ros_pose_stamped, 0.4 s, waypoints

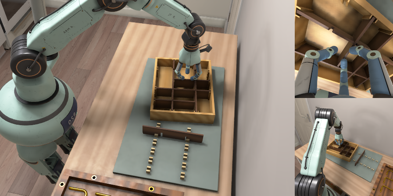R 534 256 82, 0 -1 -100, 13 -99 1, 32, tips 0 -25 147, 20 12 146, -20 12 146. Base. Camera 578 -768 1024, -14 67 -73, 98 21 0
pose: {position: {x: 0.5335, y: 0.2556, z: 0.0817}, orientation: {x: 0.998, y: 0.065, z: 0.000, w: 0.004}}
gripper: {position: 0.0315}
thumb: {thumb_x: 0.0000, thumb_y: -0.0251, thumb_z: 0.1470}
index: {index_x: 0.0198, index_y: 0.0118, index_z: 0.1457}
middle: {middle_x: -0.0199, middle_y: 0.0118, middle_z: 0.1457}
base: {forward: 0.0000, left: 0.0000, turn_left: 0.000}

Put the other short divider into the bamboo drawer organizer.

pose: {position: {x: 0.5317, y: 0.2178, z: 0.1026}, orientation: {x: 0.998, y: 0.065, z: -0.004, w: 0.001}}
gripper: {position: 0.0451}
thumb: {thumb_x: 0.0000, thumb_y: -0.0282, thumb_z: 0.1470}
index: {index_x: 0.0271, index_y: 0.0138, index_z: 0.1483}
middle: {middle_x: -0.0267, middle_y: 0.0147, middle_z: 0.1483}
base: {forward: -0.0008, left: -0.0001, turn_left: 0.000}
